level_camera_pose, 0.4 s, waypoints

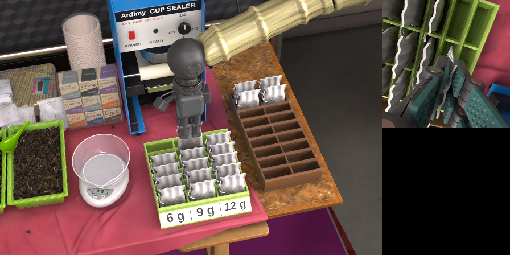R -29 1147 1021, 0 100 1, -22 -1 98, 6. Base. Camera 1274, -2 74 67, 100 2 0
R493787505500600501478499598006 B500500500

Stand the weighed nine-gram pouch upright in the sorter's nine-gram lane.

R493798505499600501479499598005
